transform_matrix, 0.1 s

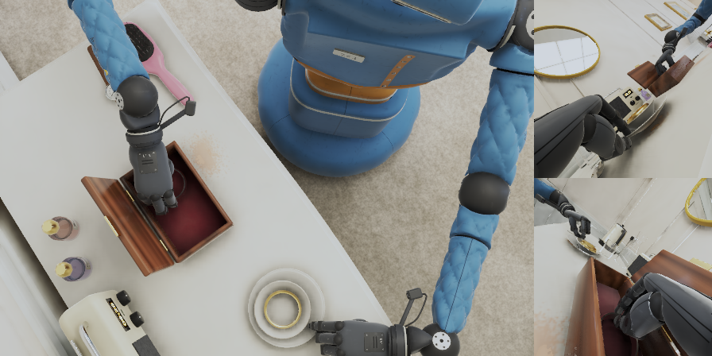R 535 -352 32, 36 11 -93, 89 27 37, 0, tips 17 37 123, 24 53 125, 6 54 124, -14 42 56. L 728 -21 23, 17 -68 -71, -7 71 -70, 0, tips 16 -39 123, 24 -53 125, 6 -45 65, -13 -42 57. Camera 610 -140 1078, -14 -3 -99, -18 98 0
right matrix: -0.291 0.887 0.358 0.535 0.957 0.270 0.110 -0.352 0.000 0.375 -0.927 0.032; gripper: 0.000; thumb: 0.017 0.037 0.123; index: 0.024 0.053 0.125; middle: 0.006 0.054 0.124; ring: -0.014 0.042 0.056
left matrix: -0.983 -0.074 0.169 0.728 -0.171 0.713 -0.680 -0.021 -0.070 -0.697 -0.714 0.023; gripper: 0.000; thumb: 0.016 -0.039 0.123; index: 0.024 -0.053 0.125; middle: 0.006 -0.045 0.065; ring: -0.013 -0.042 0.057

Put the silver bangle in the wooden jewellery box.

right matrix: -0.290 0.888 0.357 0.535 0.957 0.269 0.108 -0.352 0.000 0.373 -0.928 0.029; thumb: 0.019 0.045 0.120; index: 0.024 0.048 0.123; middle: 0.006 0.049 0.122; ring: -0.013 0.043 0.056
left matrix: -0.983 -0.074 0.169 0.728 -0.171 0.714 -0.679 -0.021 -0.071 -0.696 -0.714 0.022; thumb: 0.017 -0.044 0.121; index: 0.023 -0.047 0.122
